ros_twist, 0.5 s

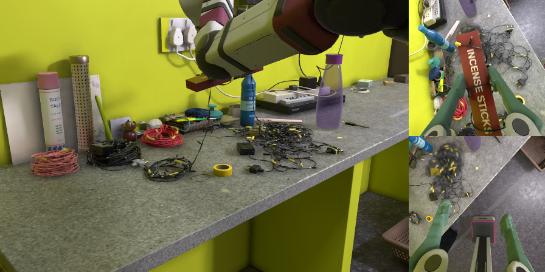R 620 -50 312, 22 12 -97, -31 -93 -18, 100. L 624 330 232, 46 -42 -79, -77 -63 -12, 43. Camera -392 372 355, 96 3 -29, 3 -100 0

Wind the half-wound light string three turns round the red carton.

right_twist: {linear: {x: 0.000, y: 0.000, z: 0.000}, angular: {x: 0.00, y: 0.00, z: 0.00}}
right_gripper: {position: 0.100}
left_twist: {linear: {x: 0.016, y: -0.030, z: -0.013}, angular: {x: 0.43, y: -0.37, z: 0.43}}
left_gripper: {position: 0.035}
